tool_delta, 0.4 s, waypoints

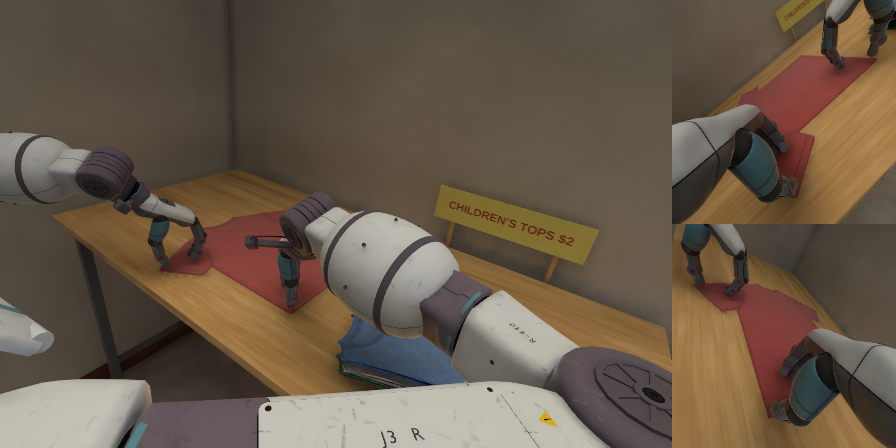R -57 486 641, -1 100 0, -17 0 99, 45, tips 21 25 153, 30 91 155, 6 91 154. L -338 492 747, 0 100 -1, -76 -1 -65, 45, tips 21 -25 153, 30 -90 154, 6 -90 154. Base. Camera 1321, 4 44 90, 100 -9 0

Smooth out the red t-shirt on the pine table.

R500500502499500501499t500501499i500500500m500500499 L500500502500500499499t500499499i500501500m500500499 B500500500
